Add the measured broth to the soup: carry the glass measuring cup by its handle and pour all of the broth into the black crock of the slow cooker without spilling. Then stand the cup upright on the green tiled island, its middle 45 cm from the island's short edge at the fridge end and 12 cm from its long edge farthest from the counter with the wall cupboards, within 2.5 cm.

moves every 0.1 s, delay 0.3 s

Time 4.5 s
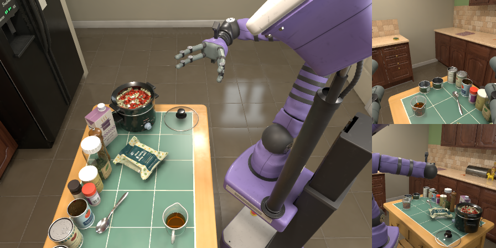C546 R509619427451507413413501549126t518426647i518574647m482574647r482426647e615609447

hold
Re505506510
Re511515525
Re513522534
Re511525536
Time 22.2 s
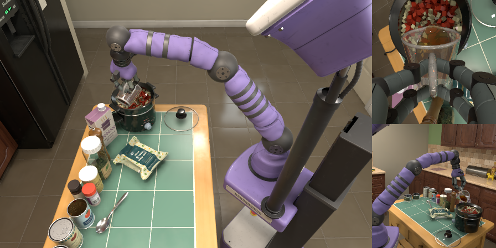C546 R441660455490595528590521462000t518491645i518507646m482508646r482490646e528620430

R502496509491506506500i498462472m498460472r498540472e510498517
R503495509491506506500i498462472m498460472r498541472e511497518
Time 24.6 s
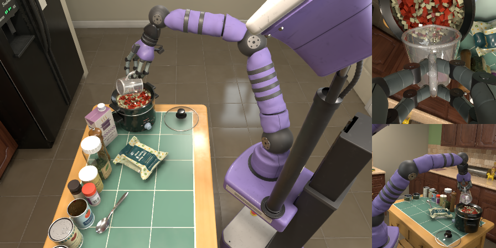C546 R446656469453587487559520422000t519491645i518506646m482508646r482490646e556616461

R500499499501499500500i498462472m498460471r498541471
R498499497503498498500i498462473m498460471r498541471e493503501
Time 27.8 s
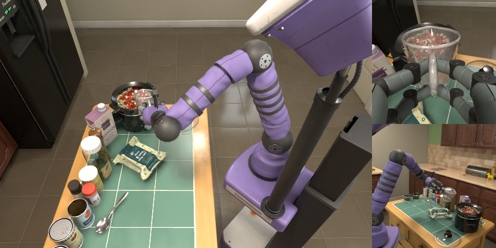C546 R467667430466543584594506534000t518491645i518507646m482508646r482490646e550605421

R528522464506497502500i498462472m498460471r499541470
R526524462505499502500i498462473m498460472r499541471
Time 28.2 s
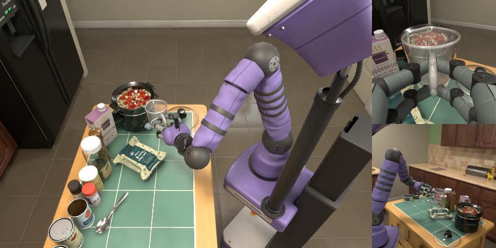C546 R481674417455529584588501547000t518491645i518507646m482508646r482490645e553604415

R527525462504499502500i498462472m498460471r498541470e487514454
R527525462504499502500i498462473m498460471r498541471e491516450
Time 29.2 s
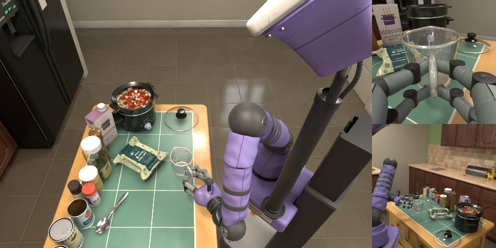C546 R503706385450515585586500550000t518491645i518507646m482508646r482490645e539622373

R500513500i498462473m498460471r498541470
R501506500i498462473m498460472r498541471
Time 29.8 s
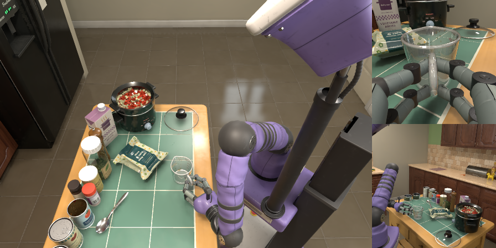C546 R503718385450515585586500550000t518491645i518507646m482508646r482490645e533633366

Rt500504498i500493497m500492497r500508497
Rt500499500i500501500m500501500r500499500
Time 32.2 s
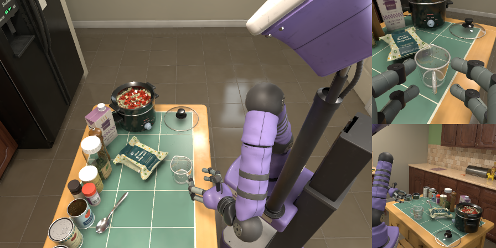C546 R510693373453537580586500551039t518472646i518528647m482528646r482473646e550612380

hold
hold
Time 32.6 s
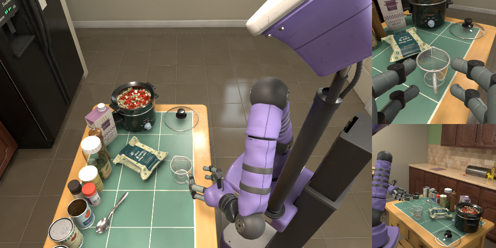C546 R511689372453539579586500551039t518472646i518528647m482528646r482473646e553610383

hold
hold
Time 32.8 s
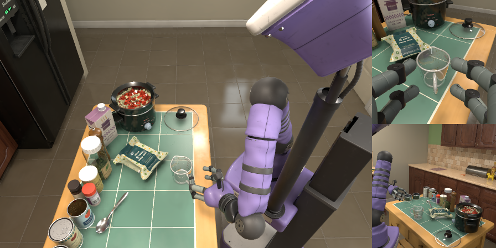C546 R511690372453539579586500551039t518472646i518528647m482528646r482473646e553610383

hold
hold
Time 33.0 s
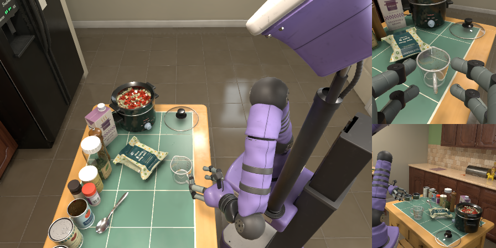C546 R511690372453539579586500551039t518472646i518528647m482528646r482473646e553610383

hold
hold
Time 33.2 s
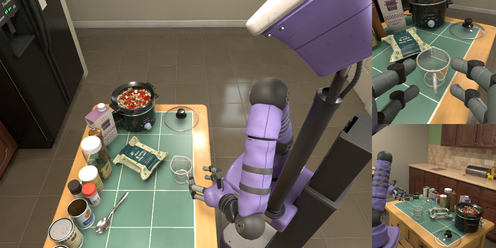C546 R511690372453539579586500551039t518472646i518528647m482528646r482473646e553610383

hold
hold
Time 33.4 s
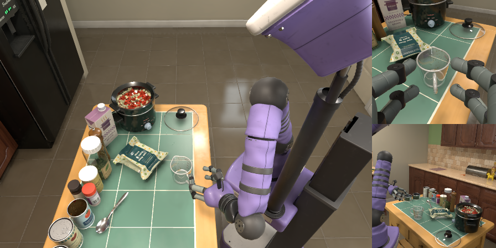C546 R511690372453539579586500551039t518472646i518528647m482528646r482473646e553610383

hold
hold
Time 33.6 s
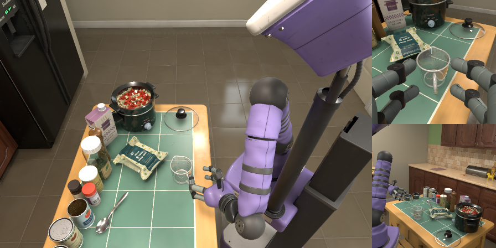C546 R511690372453539579586500551039t518472646i518528647m482528646r482473646e553610383

hold
hold
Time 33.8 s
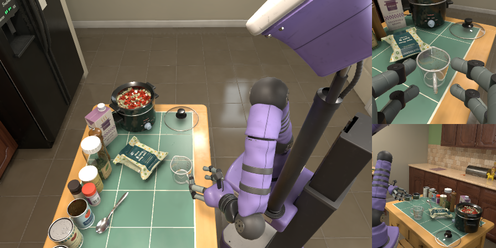C546 R511690372453539579586500551039t518472646i518528647m482528646r482473646e553610383

done
